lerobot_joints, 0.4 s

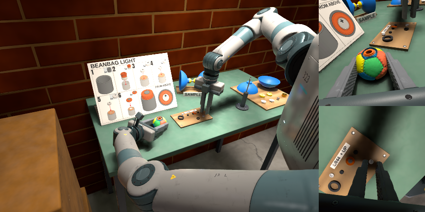R joints 28 96 -57 139 -110 67 -16, 305 -461 49, 0 0 -100, -90 43 0, 18. L joints 60 -9 -92 48 -34 51 -98, 511 -348 20, -40 -87 -31, -91 42 0, 56. Torso joints 792. Base. Camera 376 406 616, 16 -82 -55, -98 -20 2
{"right_j1.pos": 27.7, "right_j2.pos": 95.7, "right_j3.pos": -57.0, "right_j4.pos": 138.9, "right_j5.pos": -109.7, "right_j6.pos": 67.4, "right_j7.pos": -15.6, "right_grip.pos": 14, "left_j1.pos": 59.6, "left_j2.pos": -8.9, "left_j3.pos": -91.7, "left_j4.pos": 47.6, "left_j5.pos": -34.2, "left_j6.pos": 51.0, "left_j7.pos": -98.3, "left_grip.pos": 44, "t1.pos": 792.3, "forward.pos": 0.0, "left.pos": 0.0, "turn_left.pos": 0.0}

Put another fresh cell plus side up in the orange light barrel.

{"right_j1.pos": 27.1, "right_j2.pos": 95.1, "right_j3.pos": -57.6, "right_j4.pos": 138.1, "right_j5.pos": -110.6, "right_j6.pos": 66.9, "right_j7.pos": -15.8, "right_grip.pos": 14, "left_j1.pos": 59.7, "left_j2.pos": -9.0, "left_j3.pos": -91.8, "left_j4.pos": 47.6, "left_j5.pos": -34.2, "left_j6.pos": 50.9, "left_j7.pos": -98.3, "left_grip.pos": 43, "t1.pos": 792.2, "forward.pos": 0.0, "left.pos": 0.0, "turn_left.pos": 0.0}
